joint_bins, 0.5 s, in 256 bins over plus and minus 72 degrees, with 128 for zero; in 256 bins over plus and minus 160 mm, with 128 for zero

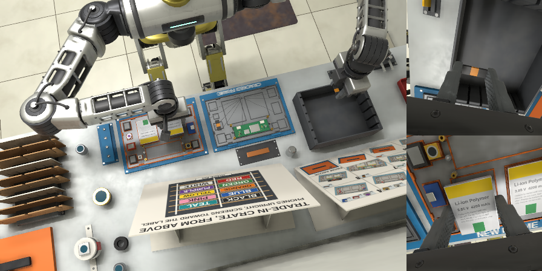R joints 97 38 -91 128 -84 89 -89, 316 -99 33, 0 0 -100, -1 -100 0, 57. L joints 127 81 -113 110 -80 101 -62, 362 395 99, 0 0 -100, 100 -1 0, 33. Torso joints 233. Base. Camera 668 -67 989, -29 5 -96, 25 97 -2

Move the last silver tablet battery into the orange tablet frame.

126 129 126 129 125 127 128 121 128 128 128 128 128 128 128 68 128 128 128 128
